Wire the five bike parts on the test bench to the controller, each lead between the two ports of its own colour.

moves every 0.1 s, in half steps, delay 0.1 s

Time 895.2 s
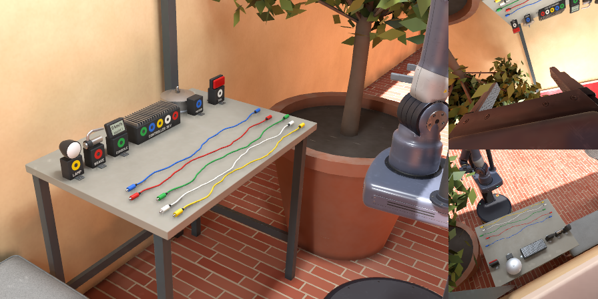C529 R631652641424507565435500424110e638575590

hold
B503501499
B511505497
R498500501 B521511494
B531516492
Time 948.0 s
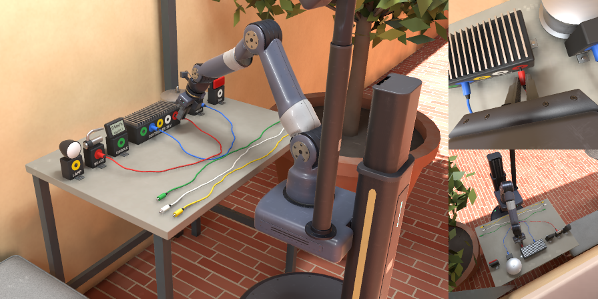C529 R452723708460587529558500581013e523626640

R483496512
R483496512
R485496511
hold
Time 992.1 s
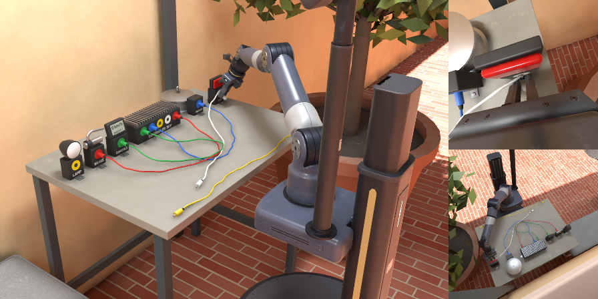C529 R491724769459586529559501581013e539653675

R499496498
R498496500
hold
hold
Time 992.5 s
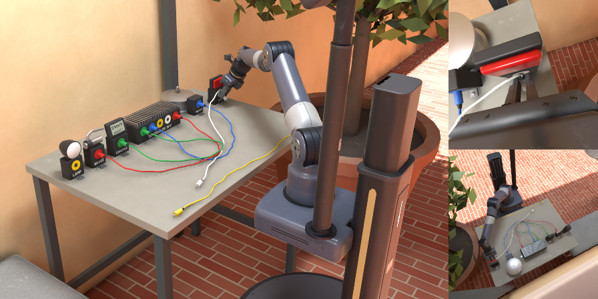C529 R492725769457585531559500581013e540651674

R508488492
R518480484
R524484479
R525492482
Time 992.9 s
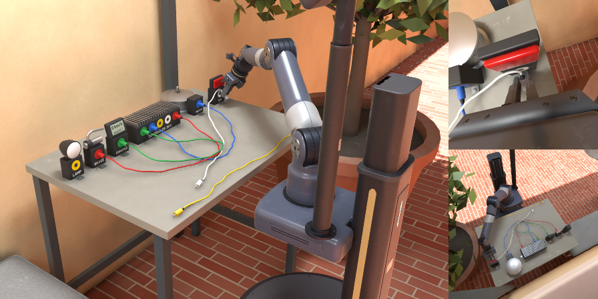C529 R494722767457585531559500581013e541649672

R520480486
R515462489
R510448492
R505446495
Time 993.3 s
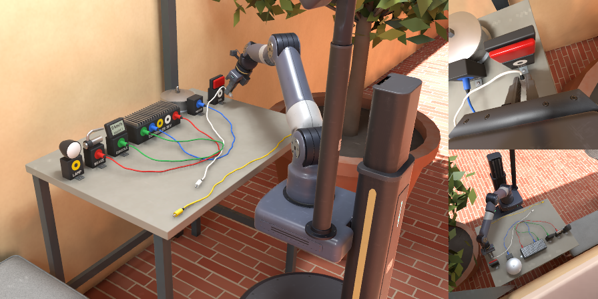C529 R498717764457585531559500581013e543643669

R502464499
hold
R500498498
R500498498
hold
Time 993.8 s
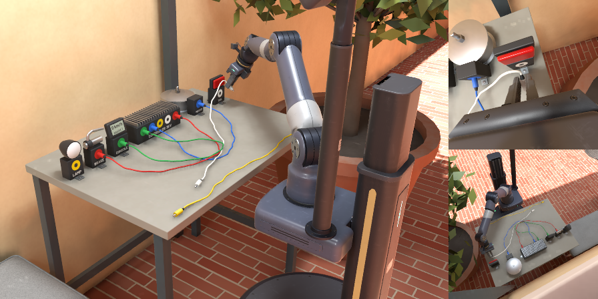C529 R498711764457585531558500581013e544641668

hold
R498518500501500502500
R496536501503500505500
R493542502505500505500
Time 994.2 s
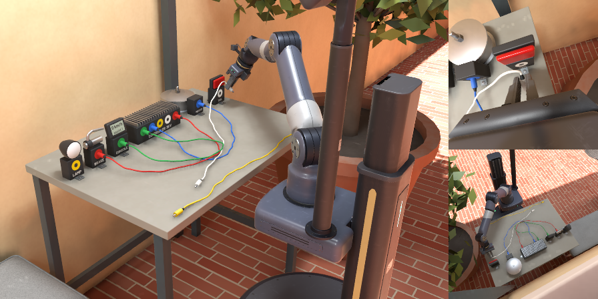C529 R498714764456584531558500581013e544641668

R493536504505500505500
R491528504
R493518504501500502500
R491506504
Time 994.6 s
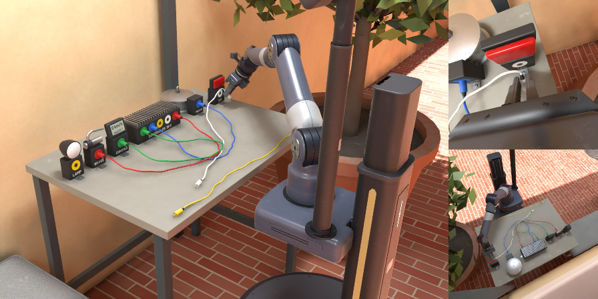C529 R496722766453582533558500581013e543644670

R492500506
R488498507
R485498509
R483496512
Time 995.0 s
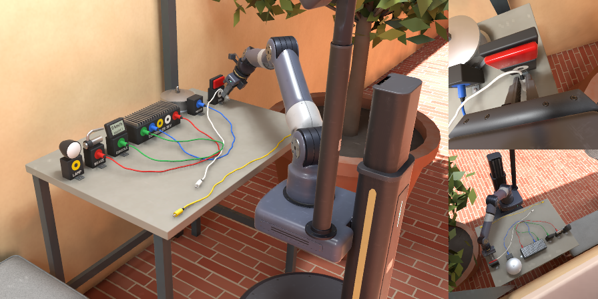C529 R493722768453582534558500581013e542647671

R481496512
R483496510
R484494508
hold
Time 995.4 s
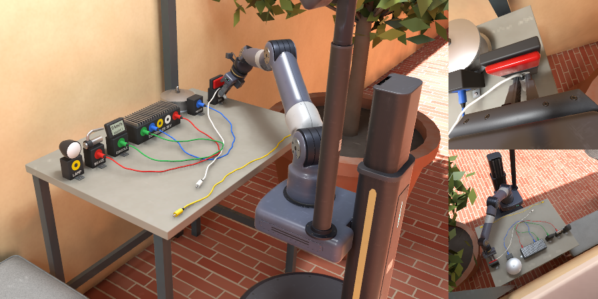C529 R492722769454582533558501581013e541650673

R485494509
hold
hold
R493494502
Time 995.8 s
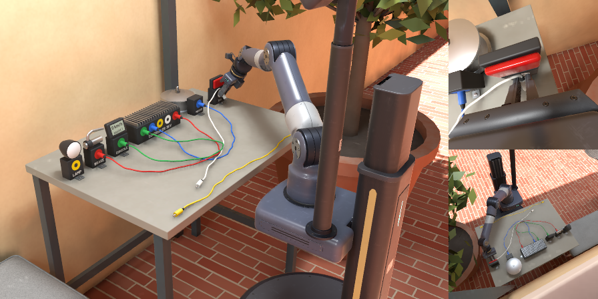C529 R491723769454583532558501581013e540651674

R498496500
R500496498
R503498497
hold
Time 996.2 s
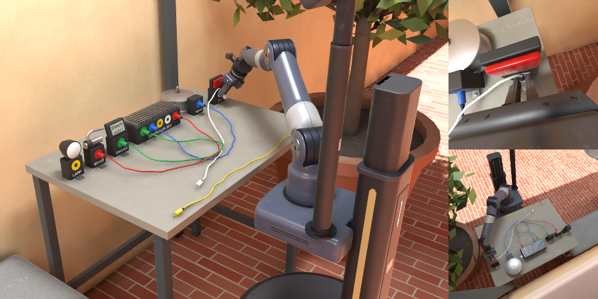C529 R491723769453582534558500581013e541650673

R500496498
hold
hold
R511496490
R521494483
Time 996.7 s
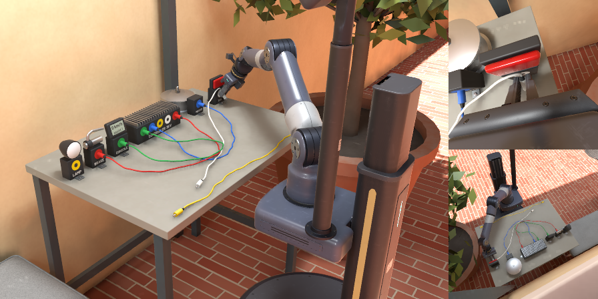C529 R492723769453582534558500581013e541649673

R526496480
R525496482
R520480486
R515462489
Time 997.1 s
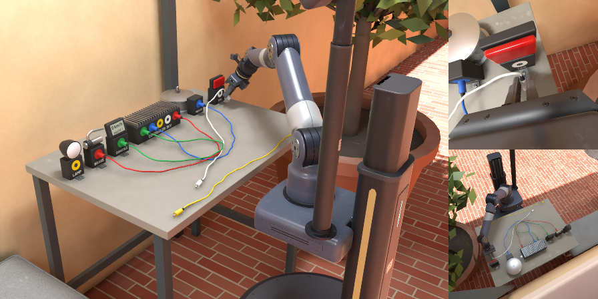C529 R497722765453581534559500581013e543645670

R508450494
R505446497
R500464498
R500486498
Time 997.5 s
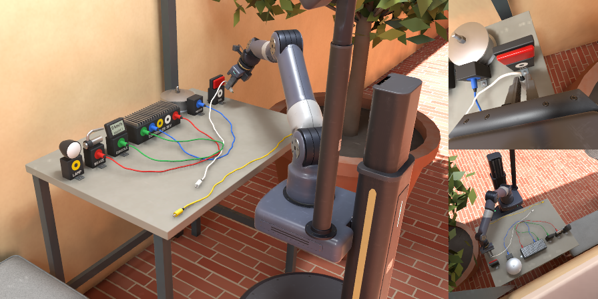C529 R498712764453581534558500581013e545640667

hold
hold
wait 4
R500516500
R498534501
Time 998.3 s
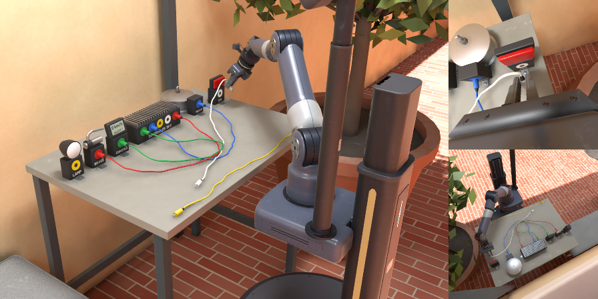C529 R498711764453581534558500581013e545640667

R493542502501500502500
R491538502
R493528502
R493516502
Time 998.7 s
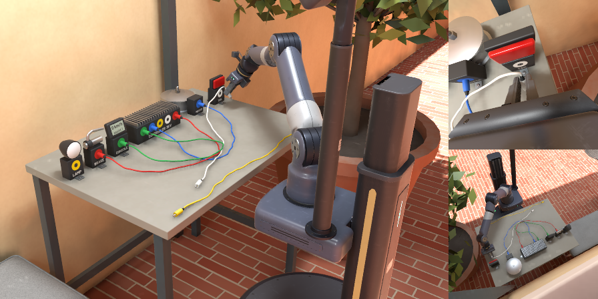C529 R497720765452581534558500581013e544643669

R493506504
R490500506
R488498507
R485496509
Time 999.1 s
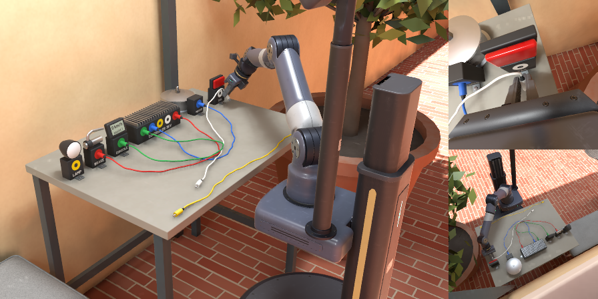C529 R495722767452581534558500581013e543645671

R483496510
R483496512502500500500
R483498510
R488496507
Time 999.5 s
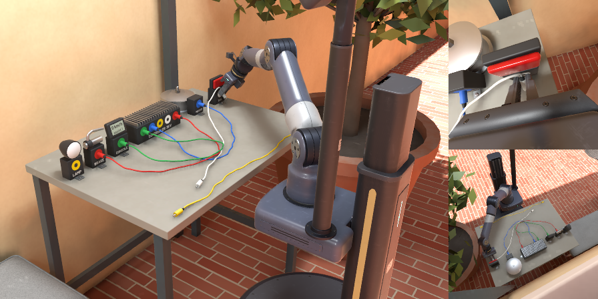C529 R491722769452581534558500581013e541649672

hold
R490496508
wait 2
R495496503
R500496500
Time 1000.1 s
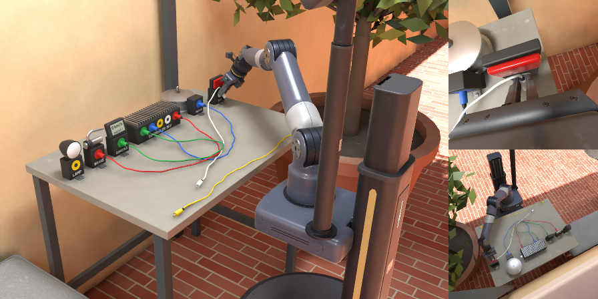C529 R491722769453582534558500581013e541650673

R503496497
R503498497
hold
hold
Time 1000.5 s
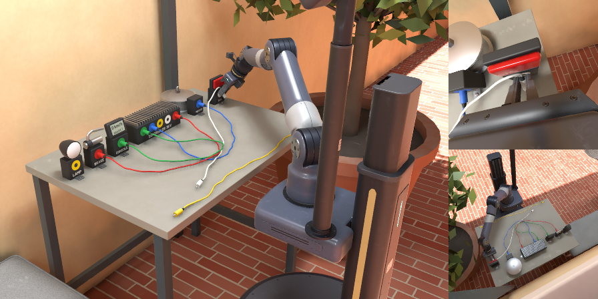C529 R491722769452581535558500581013e541648672

R513498489
R523500481
R527498482
R525494483
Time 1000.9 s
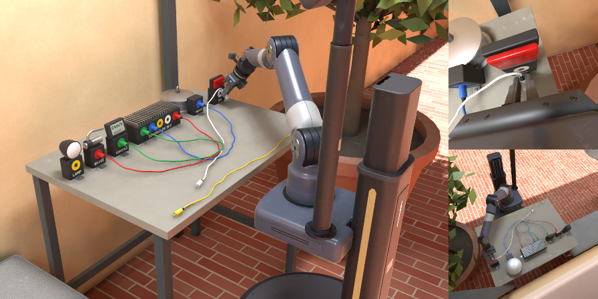C529 R494722767452581535558500581013e542646671

R520480486
R513462489
R508450492
R503444497
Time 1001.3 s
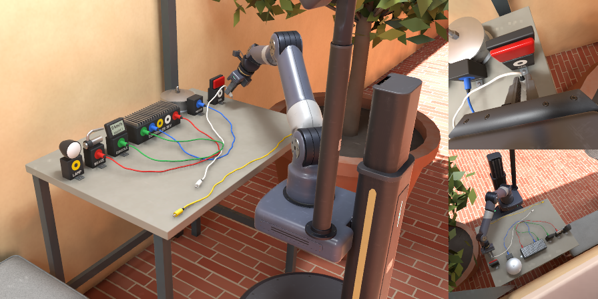C529 R498717764452581535558500581013e545641668

R502464499
hold
hold
hold
R498518500
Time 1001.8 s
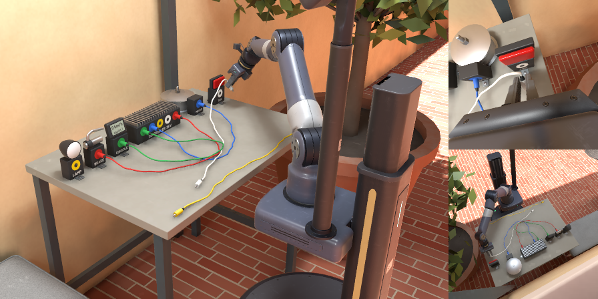C529 R498711764452581535558500581013e545639666

R496538501498500500500
R493548504
R493542504500500498500
R491530504500500498500
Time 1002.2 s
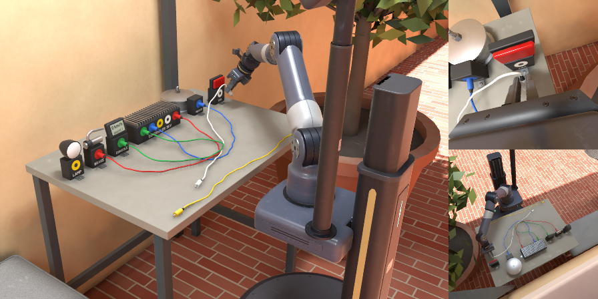C529 R497718765452581534558500581013e544642669

R491518504
R493508504
R493502504
R488498507
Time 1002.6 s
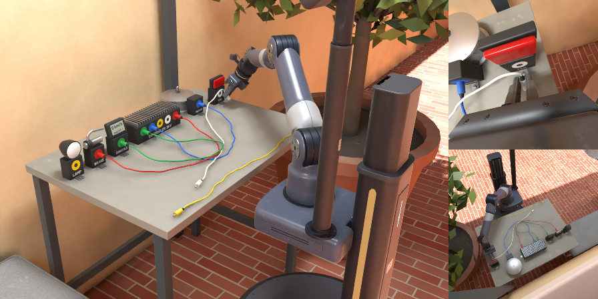C529 R495723766453582534558500581013e543645671

R483496510
R483496512
R483496512
R484498508
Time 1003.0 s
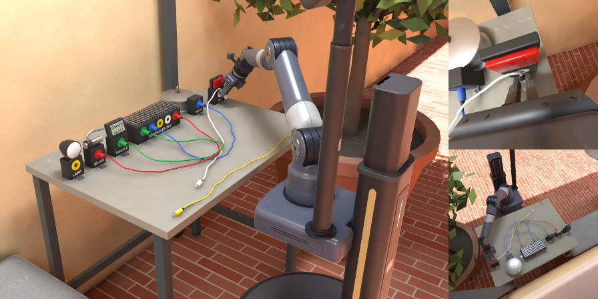C529 R492722769453582534558500581013e541648672

R486496507
hold
hold
R495496503
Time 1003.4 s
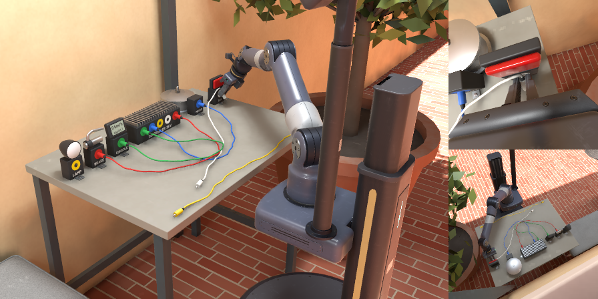C529 R491723769454582533559500581013e540650673

R498496500
R500496498
R503498497
hold
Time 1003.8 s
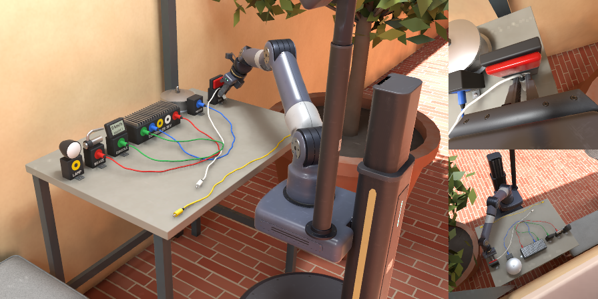C529 R491723769453582534558500581013e541650673

hold
hold
R516496487500498500500
R529494476499496498500
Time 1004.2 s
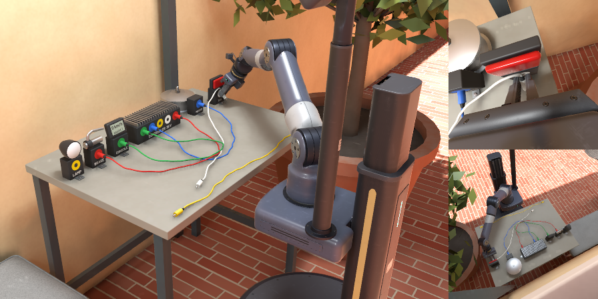C529 R492723769453582534558500581013e541649673

R531492475496486493500
R524494479494476490500
R523494483493470488500
R523494481491466485500
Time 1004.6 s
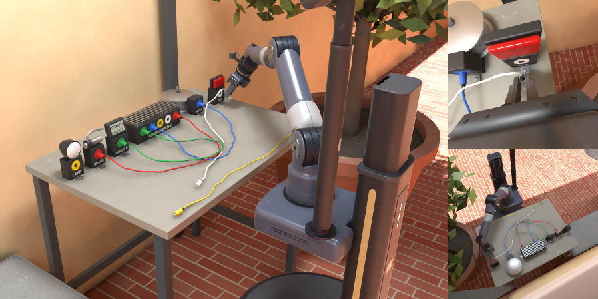C529 R497722764454585525547500588013e543646672

R524492479494466484500
R524494479496464484500
R524492479496466484500
R524492479496466483500
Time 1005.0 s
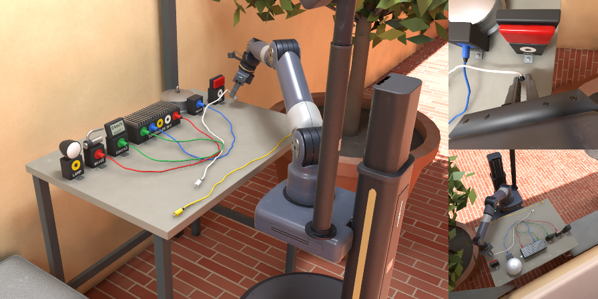C529 R502720760460591510523499597013e544650674

R522492479498466483500
R520492478500466484500
R522492479500464484500
R524494479500466484500
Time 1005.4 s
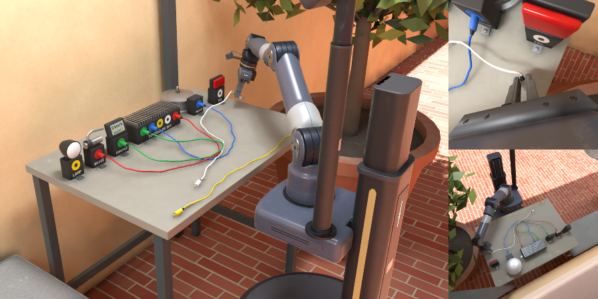C529 R507719756470596500497499600013e544652675

R524496479502466484500
R522494479504466484500
R522496477506466483500
R522500477506466483500
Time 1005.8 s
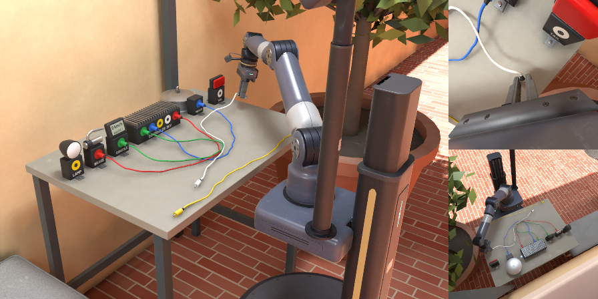C529 R512718752483598496472499596013e543651674

R520502478506466485500
R522506479508464485500
R519510480510466486500
R517514482510466486500
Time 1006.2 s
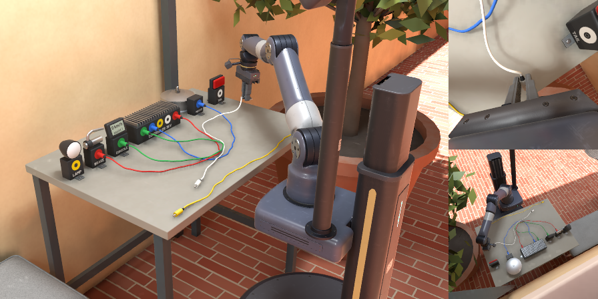C529 R516720747495600498448499585013e542645670

R513518483510466486500
R510522486511468488500
R507532489510474492500
R506538491506482493500
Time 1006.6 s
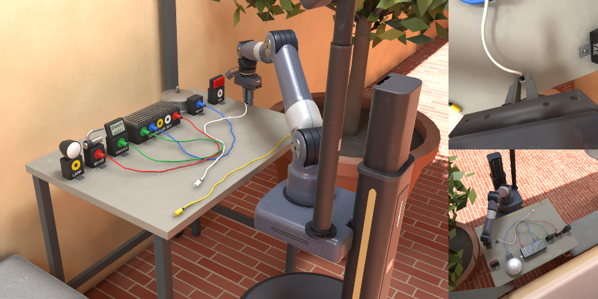C529 R519725744505600506429499570013e540640666

R503530495503490497500
R500520498
R500512498
R500508498500502500513
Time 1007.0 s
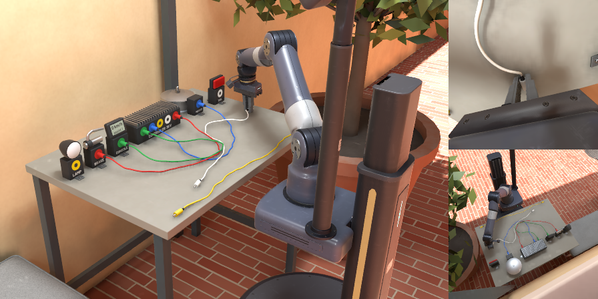C529 R519731743506599508424500565013e540640666

hold
R500500498
hold
hold
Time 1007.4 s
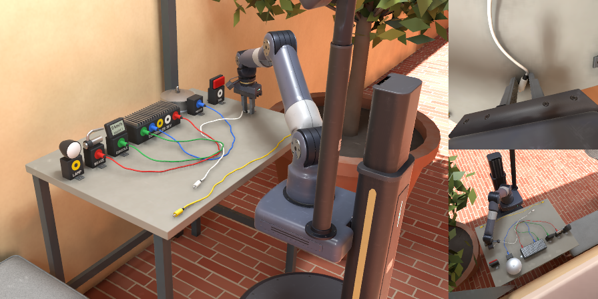C529 R519732743507599508425500566026e539640666

hold
R500488500
R500476500
R500462498
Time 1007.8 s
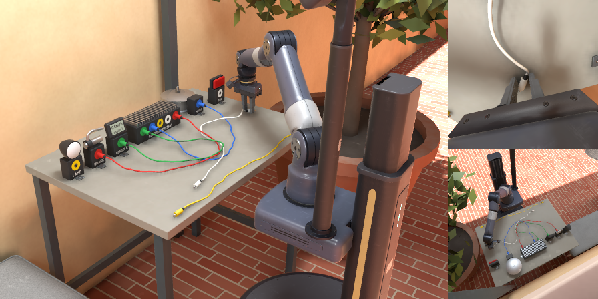C529 R519731743507599508425500566026e539640666

R502456499
R502468499500508502500
R500486498497520503500
R500494498497530503500
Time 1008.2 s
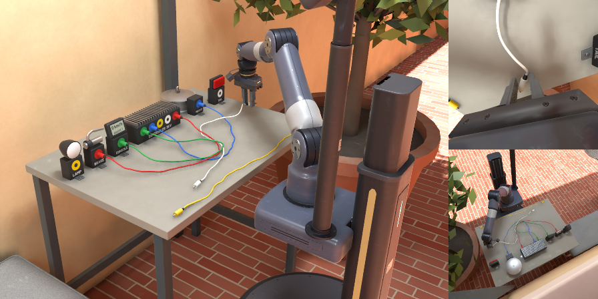C529 R519724743506600508428499569026e540638664

R500494500497534505500
R500492498495538505500
R500494498495538505500
R500494498497536505500
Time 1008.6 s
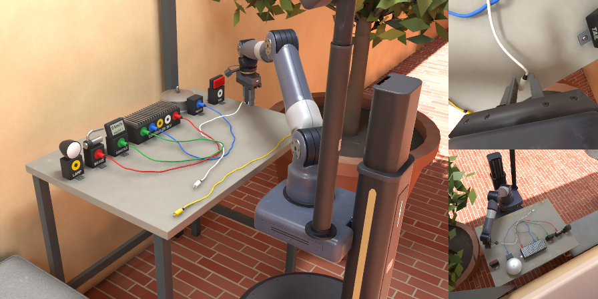C529 R519723743504600503448500586026e541639665

R502492499499536506500
R502492499498538508500
R500492500498538508500
R500492500499538506500
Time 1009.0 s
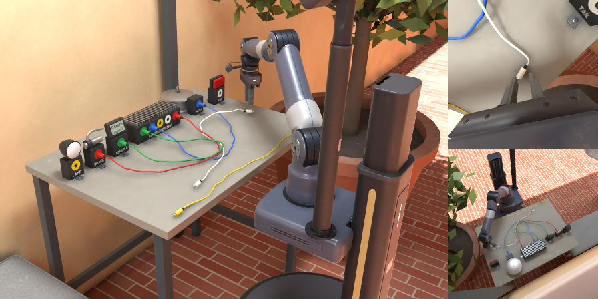C529 R519721743499600500475499597026e542640666

R500492498499538506500
R500492498500536506500
R500494498500536506500
R500494498500538508500
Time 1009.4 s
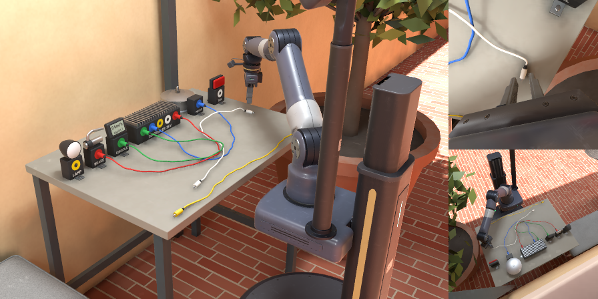C529 R519720743495600501502499600026e543639666

R500494498500538508500
R500492498502538507500
R500492498502538507500
R499492498502538507500
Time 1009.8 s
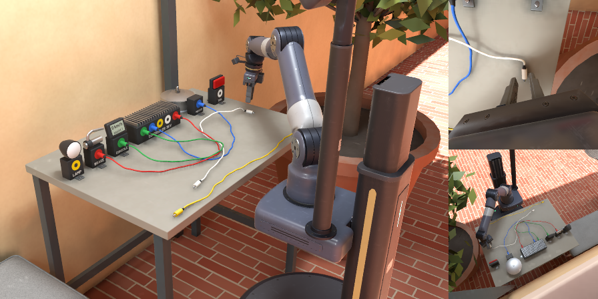C529 R519719743490599504531500595026e545637664

R499492498502538507500
R498492500503538505500
R500494498503536505500
R500492498505536505500
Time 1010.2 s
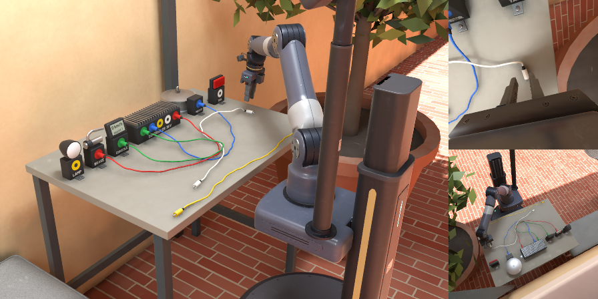C529 R519718743487599509557500582026e546634662

R500490498505538505500
R498492500505538505500
R498494500505538503500
R499494498505536503500
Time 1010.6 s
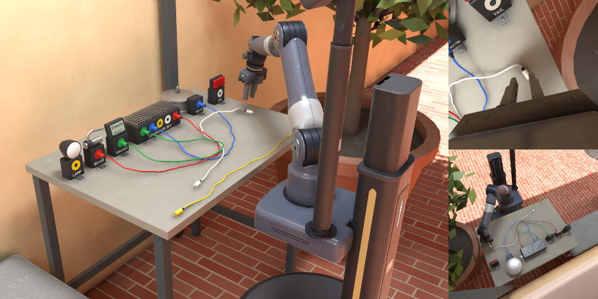C529 R518716743487598516578500563026e546631658

R499492498505536503500
R499492498507538504500
R499492498507538504500
R499494498506536501500
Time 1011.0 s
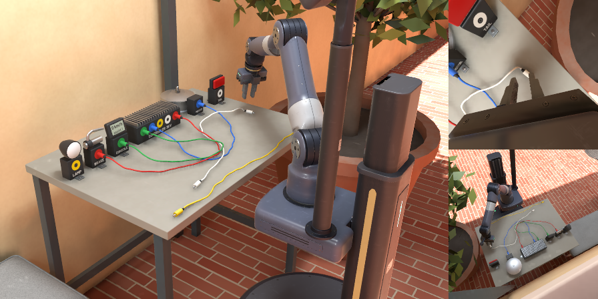C529 R518715743490597524592500538026e546628655

R496494499506538501500
R496498499506538501500
R499500498508536502500
R499502498508538500500
